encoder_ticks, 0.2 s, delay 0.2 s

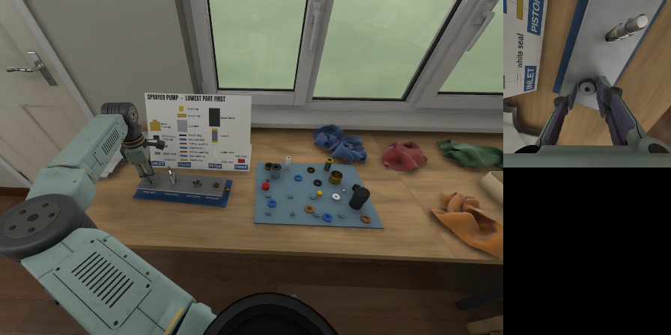R joints -82 95 92 64 85 90 79, 647 491 796, 0 1 -100, -88 -47 0, 34. Torso joints 586. Base. Camera 236 18 1320, 70 16 -69, 22 -98 0
1120,3132,3097,2781,3012,3074,2947,34,586,0,0,2048

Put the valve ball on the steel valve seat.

1127,3182,3065,2763,2976,3127,2955,34,586,0,0,2048
